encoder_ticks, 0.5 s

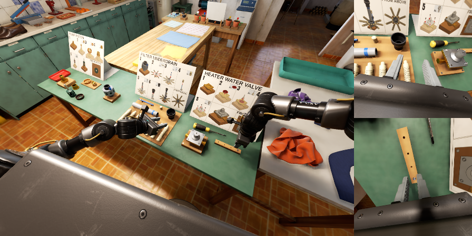R joints 87 18 -118 88 -61 -2 -100, 529 -170 69, 0 0 -100, 99 -17 0, 19. L joints 7 48 -29 126 -25 -44 -120, 494 237 130, 74 -36 -57, -44 -90 0, 46. Torso joints 814. Base. Camera 121 24 703, 58 20 -79, 32 -95 0
3041,2255,708,3053,1349,2027,910,19,2123,2592,1716,3481,1761,1553,683,46,814,0,0,2048

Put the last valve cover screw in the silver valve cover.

3036,2284,700,3067,1359,2018,892,19,2123,2592,1716,3482,1760,1552,683,46,814,0,0,2048
